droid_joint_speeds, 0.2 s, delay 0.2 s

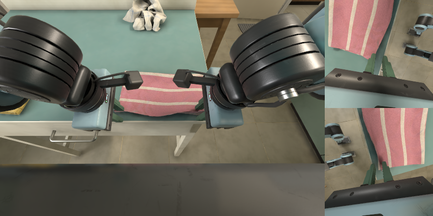R joints 140 37 -95 138 -92 80 11, 378 -101 821, 18 11 -98, 98 1 18, 20. L joints 125 40 -80 140 85 -93 10, 374 114 822, 18 -11 -98, -98 0 -18, 20. Torso joints 252. Base. Head 0 62. Camera 225 0 1132, 47 0 -88, 0 -100 0

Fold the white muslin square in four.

[0.24, 0.01, 0.08, -0.08, 0.46, -0.01, -0.12, 0.79, 0.13, -0.02, 0.16, -0.07, 0.34, -0.07, -0.01, 0.79, -0.008, 0.000, 0.000, 0.00, 0.00, 0.00]
